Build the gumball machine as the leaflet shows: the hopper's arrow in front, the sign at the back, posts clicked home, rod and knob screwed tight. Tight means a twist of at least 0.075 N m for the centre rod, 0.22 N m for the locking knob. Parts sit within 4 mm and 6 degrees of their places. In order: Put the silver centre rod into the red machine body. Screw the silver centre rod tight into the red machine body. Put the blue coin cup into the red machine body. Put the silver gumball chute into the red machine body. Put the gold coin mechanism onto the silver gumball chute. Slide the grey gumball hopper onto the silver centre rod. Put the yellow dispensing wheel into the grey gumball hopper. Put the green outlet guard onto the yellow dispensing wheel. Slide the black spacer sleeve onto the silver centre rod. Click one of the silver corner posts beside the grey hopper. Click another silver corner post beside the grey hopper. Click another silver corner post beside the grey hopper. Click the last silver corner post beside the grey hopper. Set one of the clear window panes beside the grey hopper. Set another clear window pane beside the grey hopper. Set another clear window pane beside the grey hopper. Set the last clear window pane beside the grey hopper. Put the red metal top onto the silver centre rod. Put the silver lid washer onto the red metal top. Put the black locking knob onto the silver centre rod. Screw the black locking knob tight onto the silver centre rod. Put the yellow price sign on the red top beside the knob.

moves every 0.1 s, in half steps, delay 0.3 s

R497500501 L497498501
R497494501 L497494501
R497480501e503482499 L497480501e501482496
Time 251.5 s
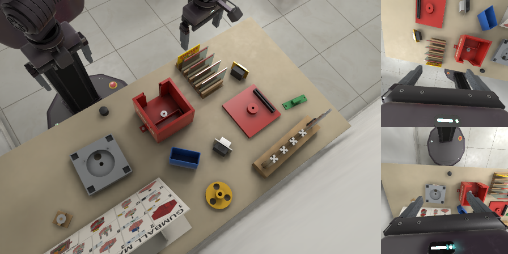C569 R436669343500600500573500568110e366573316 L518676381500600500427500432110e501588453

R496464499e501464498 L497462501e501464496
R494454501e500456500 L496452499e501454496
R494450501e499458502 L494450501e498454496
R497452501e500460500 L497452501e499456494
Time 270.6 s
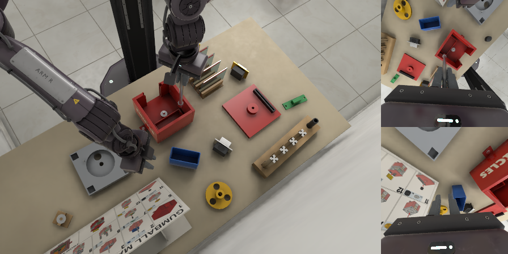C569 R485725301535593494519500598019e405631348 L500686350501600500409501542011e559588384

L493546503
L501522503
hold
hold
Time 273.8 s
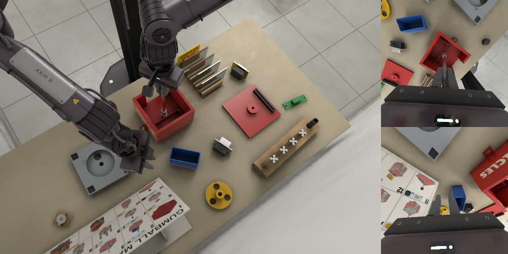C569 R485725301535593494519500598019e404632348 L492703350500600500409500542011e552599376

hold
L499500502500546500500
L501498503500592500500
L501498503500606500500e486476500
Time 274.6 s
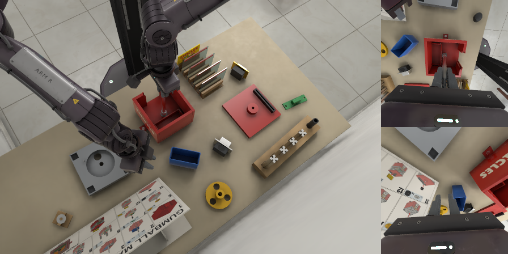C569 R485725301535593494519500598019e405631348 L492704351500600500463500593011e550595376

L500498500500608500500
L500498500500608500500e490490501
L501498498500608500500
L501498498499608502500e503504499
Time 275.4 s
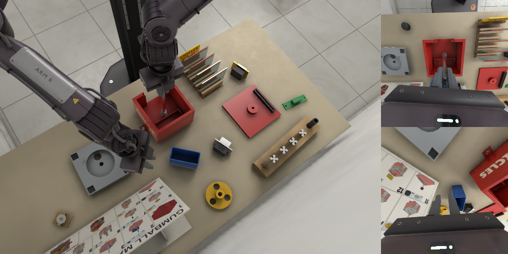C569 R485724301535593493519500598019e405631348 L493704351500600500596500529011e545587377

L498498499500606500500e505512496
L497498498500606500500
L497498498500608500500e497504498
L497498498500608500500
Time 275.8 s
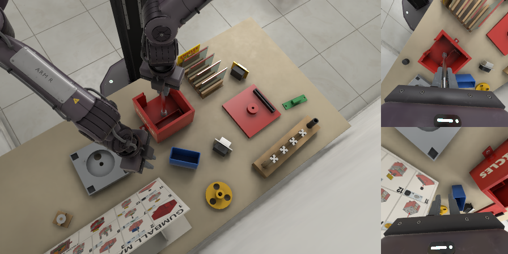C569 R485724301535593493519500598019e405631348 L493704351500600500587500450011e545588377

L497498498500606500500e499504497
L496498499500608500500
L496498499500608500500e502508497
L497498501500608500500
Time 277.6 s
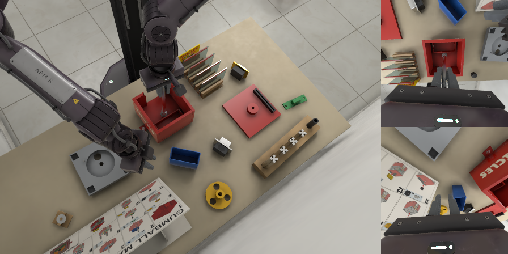C569 R485725301535593494519500598019e404632348 L492704351500600500411500453021e542585377

L501498503500428500500
L502500501500396500500
L500500500500388500500
L499498502500386500500
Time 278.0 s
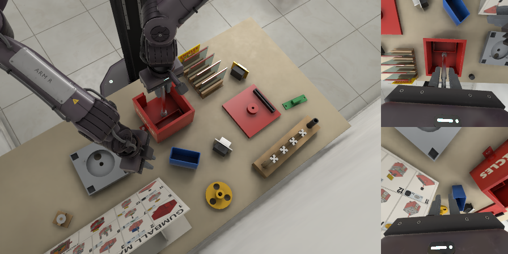C569 R485725301535593494519500598019e404632348 L492704351500600500426500432021e544587377

L499498504500386500500
L501500503500386500500
L501500503500386500500
L499498502500388500500e511526498
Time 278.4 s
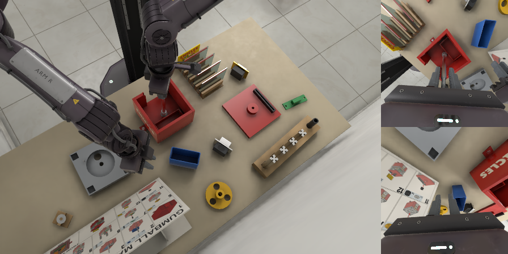C569 R485725301535593494519500598019e404632348 L492704350500600500504501400021e549594376

L499498502500388500500
L499498502498386499500
L501500503498386499500
L501500503500386500500e506526499
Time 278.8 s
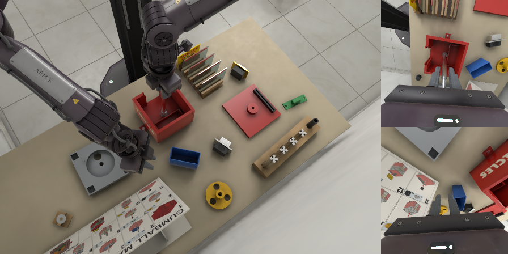C569 R485725301535593494519500598019e405631348 L492704350499600500579501439021e553601376

L499498502500386500500
L499498502500388500500e503508499
L501500503500388500500e498500499
L498498503500386500500e497504498
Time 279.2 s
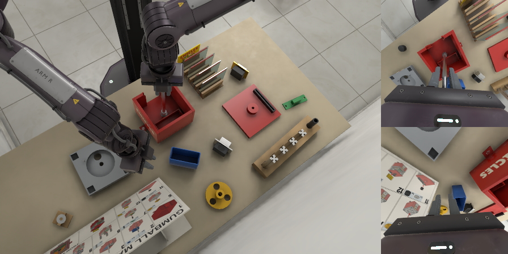C569 R485725301535593494519500598019e404632348 L492704350500600500598500522021e555607376

L498498503500386500500e497500498
L501500503500386500500e498500499
L501500503500386500500e492498497
L501498503500386500500e498500499
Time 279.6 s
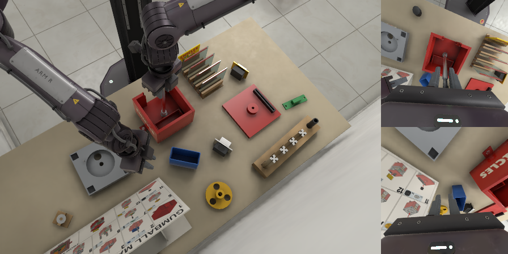C569 R485725301535593494519500598019e404631348 L492704350500600500547500588021e555606376

L499498502500388500500e498496499
L499500502500386500500e497500498
L499498502500386500500e497504498
L499498502500412500479e492494497
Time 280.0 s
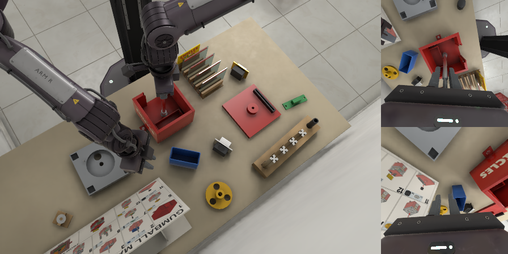C569 R485725301535593494519500598019e404632348 L493704350500600500462500593021e555606376

L501500503500458500500
hold
hold
hold
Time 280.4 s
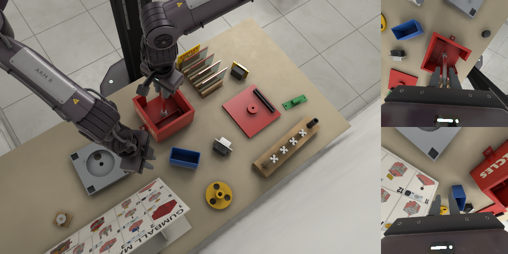C569 R485725301535593494519500598019e404631348 L492704350500600500415500553021e554605376

hold
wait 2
L501498503500548500500
L501498503500598500500e487476498
L501498503500612500500
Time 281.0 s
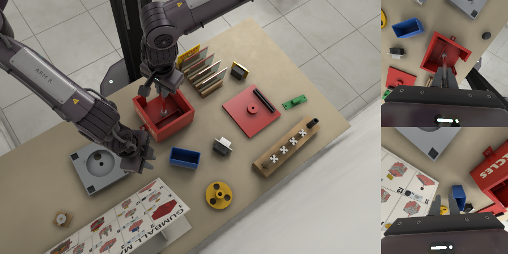C569 R485725301535593494519500598019e405631348 L492705350500600500415500553011e554605376

L501498503500612500500
L502498501498614499500e484474499
L502498501498614499500
L500498500498612499500e481470499
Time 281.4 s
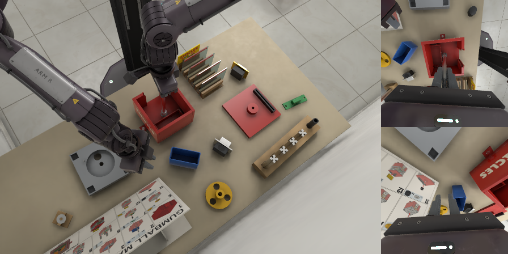C569 R485725301535593494519500598019e405632348 L492705351500600500479500598011e552600376

L500498500498614499500
L501498498500614500500
L501498498500614500500e477470502
L501498498500614500500
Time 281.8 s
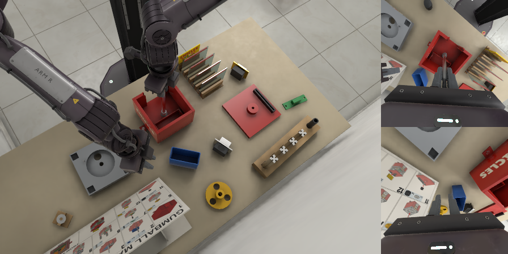C569 R485724301535593493519500598019e405631348 L492705351500600500562500579011e549593376

L499498497500612500500e490490501
L499498497500612500500e501504498
L499498497499614502500e498502499
L497498498499614502500e496498499
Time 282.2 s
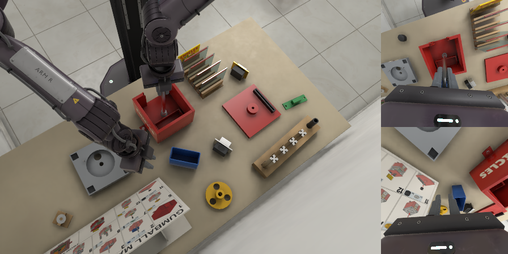C569 R485725301535593493519500598019e405632348 L493705351500600500600500504011e545588377

L497498498500614500500e494498498
L497498498500614500500e499504497
L497498498500614500500e499504497
L496498499500612500500e499506497
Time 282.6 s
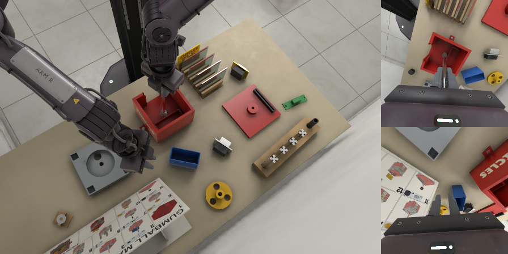C569 R485725301535593494519500598019e405632348 L493705351500600500567500426011e545588377

L496498499500612500500e497502498
L496498499500614500500e497502498
L496498502500614500500
L496498502500614500500
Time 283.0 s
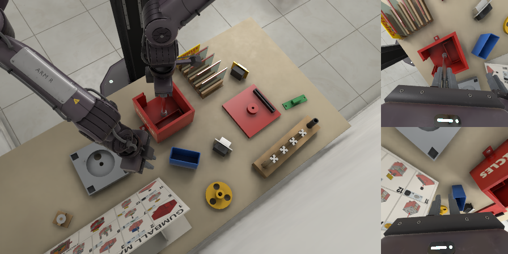C569 R485725301535593494519500598019e405632348 L493705351500600500487500401011e545588377

L496498502500606500500
L496498502500566500500
hold
hold
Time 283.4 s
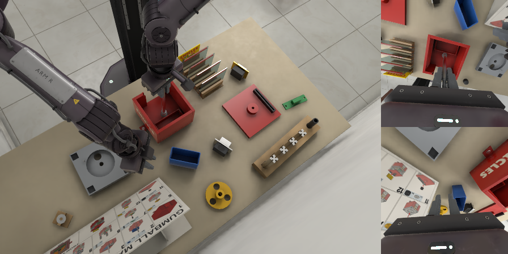C569 R485725301535593494519500598019e404632348 L493705350500600500417500445011e542584377

hold
L498498503500500500510
hold
hold
hold
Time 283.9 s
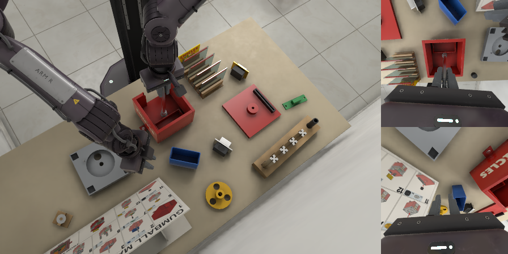C569 R485725301535593494519500598019e404631348 L493705350500600500411500454011e541584377

L501498503500472500500
L501500503500426500500
L502500501500396500500
L502500501500388500500
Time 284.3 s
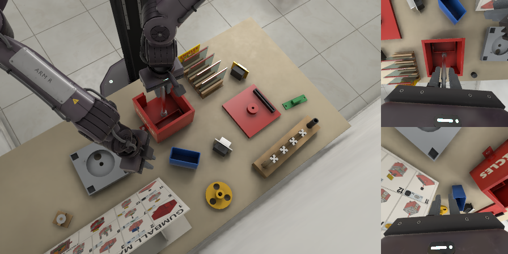C569 R485725301535593493519500598019e404631348 L492705351500600500416500446021e542584377

L499498502500388500500
L498498503500386500500e515528496
L498498503500386500500
L499498502500386500500
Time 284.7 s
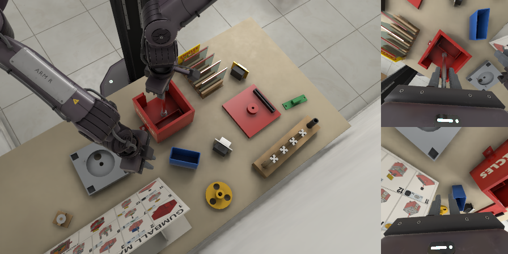C569 R485725301535593494519500598019e404632348 L492705350500600500482500402021e547591376

L501500503500386500500
L502500501498386499500
L501500503498388499500e513524499
L499498502500388500500
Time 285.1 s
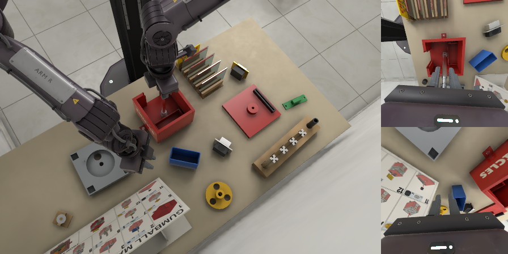C569 R485725301535593494519500598019e404631348 L492705351500600501564501423021e551598376

L498498503500386500500
L499500502500386500500
L501500503500386500500e507522500
L501498503500386500500e498510499
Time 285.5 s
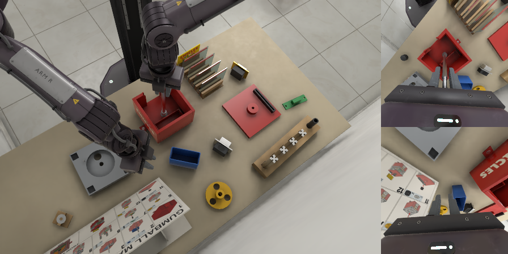C569 R485725301535593494519500598019e405631348 L492705351500600500600500500021e554604376

L499498502500388500500e498500499
L499498502500386500500
L501498503500386500500e492498497
L501500503500388500500
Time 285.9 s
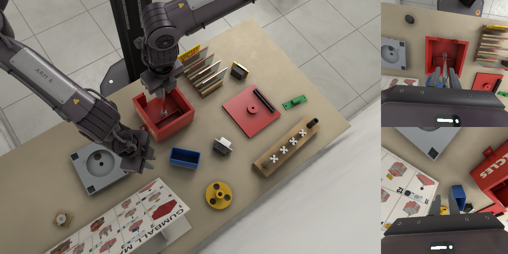C569 R485725301535593494519500598019e404632348 L492705350499600500565500576021e555606376

L499498502500388500500e492496497
L499500504500386500500e492498497
L499498502500386500500e492498497
L501500503500386500500e497502498
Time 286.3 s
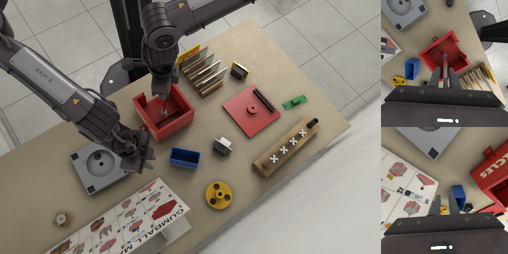C569 R485725301535593494519500598019e405632348 L493705350500600500484500599021e555606376

L501498503500412500479
L501498503500458500500
hold
L499498502
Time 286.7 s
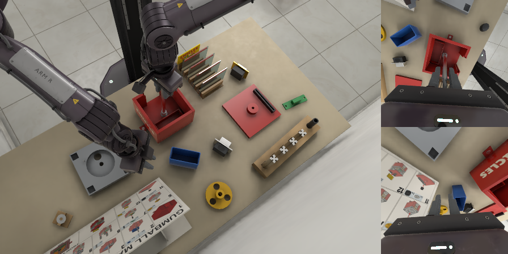C569 R485725301535593494519500598019e405631348 L492705350500600500418500557021e555607376

hold
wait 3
L499498502500548500500e494488498
L499498502500598500500
L499498502500612500500e487472498
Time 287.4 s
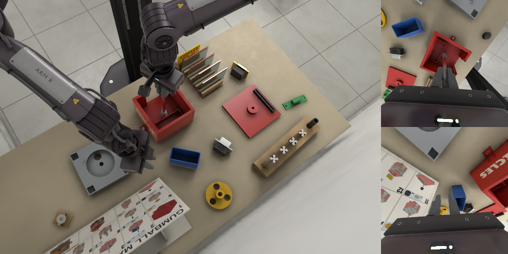C569 R485725301535593494519500598019e405631348 L492705351500600500415500553011e555607376

L499498502500612500500
L500498500498614499500
L500498500498614499500e484472499
L500498500500614500500
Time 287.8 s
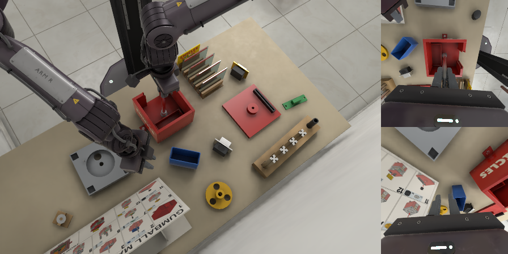C569 R485725301535593494519500598019e405632348 L492705351500600500469500595011e553602376

L500498500500614500500e483470501
L500498500500614500500
L500498500500614500500
L500498500500614500500e477470502
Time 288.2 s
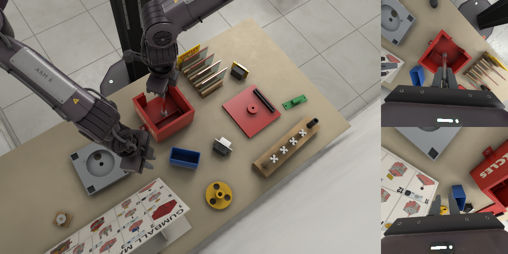C569 R485724301535593493519500598019e405632348 L492705351500600500553500585011e550595376

L498500499500614500500
L498500499500612500500e487490498
L498500499500612500500e497500498
L498500499500614500500e499502497
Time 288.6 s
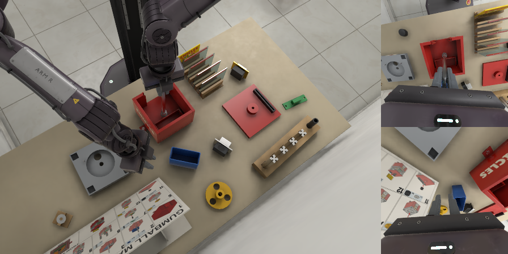C569 R485725301535593494519500598019e405632348 L493705351500600500599500514011e545589377

L498500499500614500500e499506497
L498500499500614500500e497502498
L497500501500614500500e497502498
L497500501500614500500e494500498
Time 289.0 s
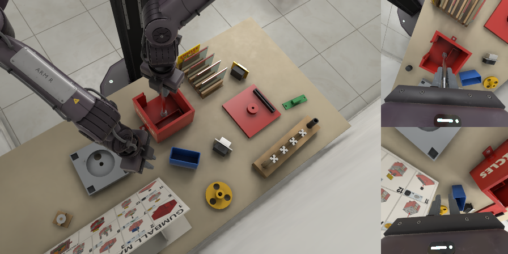C569 R485725301535593494519500598019e405631348 L493705351500600500575500433011e545589377

L497500501500612500500e497504498
L497500501500614500500e495502497
L497500501500614500500e498504496
L497500501500612500500
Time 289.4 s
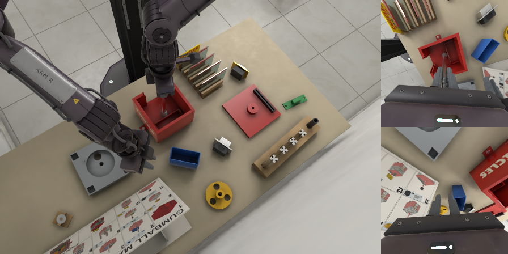C569 R485725301535593494519500598019e405632348 L493705351500600500497500400011e545588377

L497500501500606500500
L496500502500566500500
L499498502500522500500
hold
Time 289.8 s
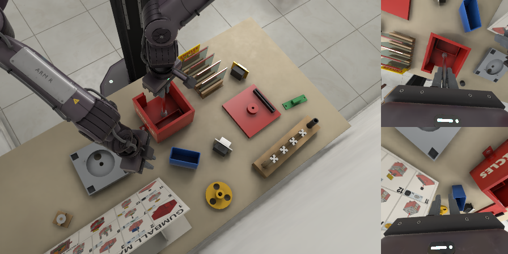C569 R485725301535593494519500598019e405631348 L493705351500600500422500437011e543586377

hold
L498498503500500500510
hold
hold
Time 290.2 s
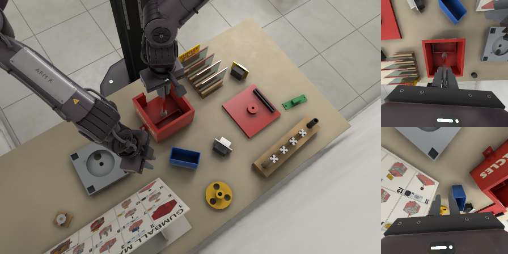C569 R485725301535593494519500598019e405631348 L493705351500600500411500454011e542585377

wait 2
L499500502
L501500503500492500500
L501500503500452500500
L501498503500408500500
